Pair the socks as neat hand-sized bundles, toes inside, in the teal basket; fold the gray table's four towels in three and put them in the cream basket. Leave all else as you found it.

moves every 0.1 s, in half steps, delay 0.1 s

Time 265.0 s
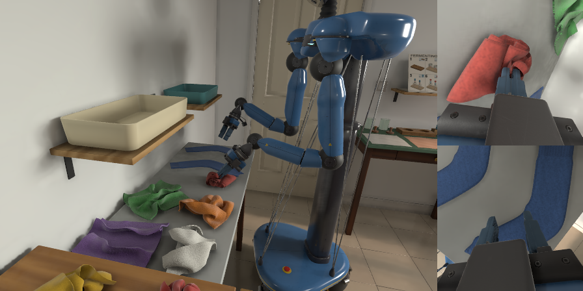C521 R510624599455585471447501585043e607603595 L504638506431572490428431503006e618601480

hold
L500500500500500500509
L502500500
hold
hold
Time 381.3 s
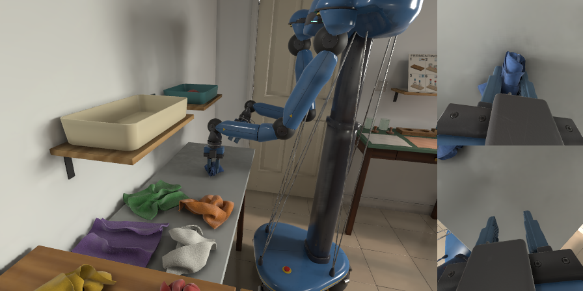C521 R525626595455583466440500580044e626580588 L498644527497599490401498515028e572577500

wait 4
L504508498
L504504498500500500500
L506500499500500502500
L506492499500500504500
L506484499501500506500
L508478501501500508496
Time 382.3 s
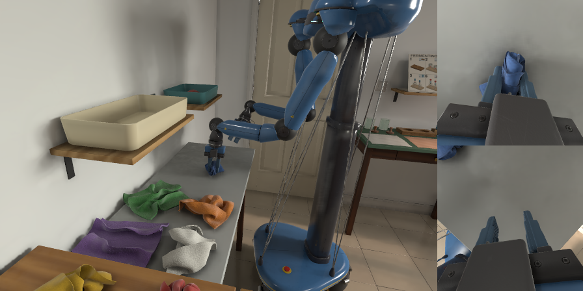C521 R524626595455583466440500580044e626580588 L498641526494599491401495515027e575578499

L506472501501500508508
L506470501503500508500
L506472501503500510500
L508468503503500510490
L511462505505500511500
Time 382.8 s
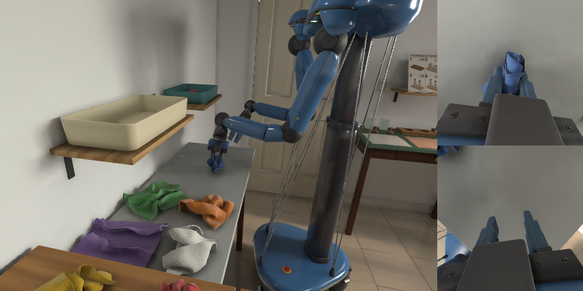C521 R524626595455583466440500580044e626580588 L501633527485599494402486515028e581580497

L513458505507500511497
L515458504507500511500
L513460506505500511500
L511466505505500509500
L506482501
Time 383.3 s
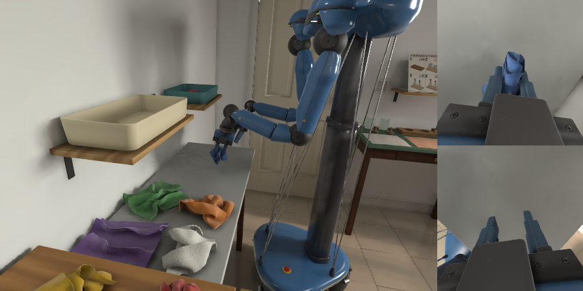C521 R525626595455583466440500580044e626580588 L504622528475597500404475514027e589581494

hold
L498500500500500500496
L500500500500500500509
hold
hold
